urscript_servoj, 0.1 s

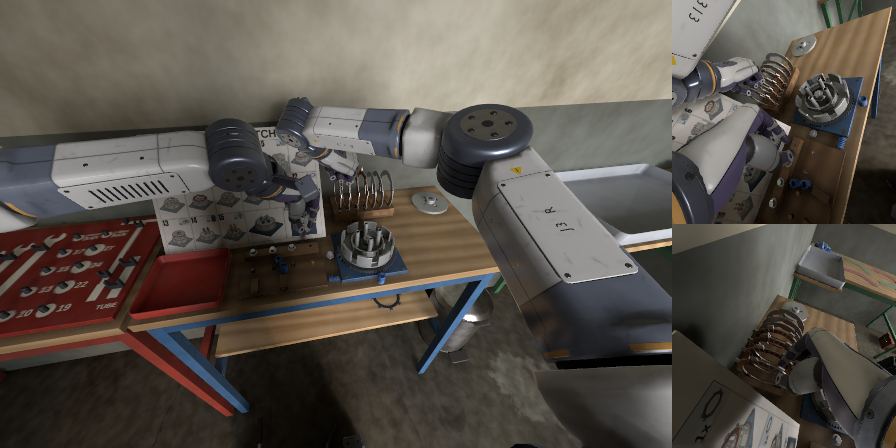R joints 105 9 -106 62 -107 102 -34, 701 -125 974, 37 2 -93, -1 -100 -3, 1, tips 15 35 125, 16 59 126, 7 44 75, -10 41 66, -22 39 59. L joints 107 29 -94 109 80 -61 44, 511 -18 978, 0 0 -100, -75 67 0, 4, tips 15 -33 125, 16 -60 125, 7 -44 75, -10 -40 66, -21 -39 60. Torso joints 586. Base. Camera 133 -15 1306, 75 -13 -65, -18 -98 0
servoj([1.8387, 0.1535, -1.8494, 1.0818, -1.8759, 1.7806, -0.5935]) # right
rq_move(252) # right
set_thumb([0.015, 0.035, 0.125]) # right
set_index([0.016, 0.059, 0.126]) # right
set_middle([0.007, 0.044, 0.075]) # right
set_ring([-0.010, 0.041, 0.066]) # right
set_little([-0.022, 0.039, 0.059]) # right
servoj([1.8591, 0.5127, -1.6426, 1.9067, 1.3964, -1.0560, 0.7723]) # left
rq_move(246) # left
set_thumb([0.015, -0.033, 0.125]) # left
set_index([0.016, -0.060, 0.125]) # left
set_middle([0.007, -0.044, 0.075]) # left
set_ring([-0.010, -0.040, 0.066]) # left
set_little([-0.021, -0.039, 0.060]) # left
set_torso([0.586])
set_base([0.000, 0.000, 0.0000])

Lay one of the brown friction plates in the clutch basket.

servoj([1.8395, 0.1577, -1.8498, 1.0869, -1.8762, 1.7802, -0.5925]) # right
rq_move(255) # right
set_thumb([0.015, 0.041, 0.124]) # right
set_index([0.016, 0.052, 0.126]) # right
set_little([-0.021, 0.039, 0.059]) # right
set_index([0.016, -0.060, 0.126]) # left
set_ring([-0.010, -0.040, 0.067]) # left
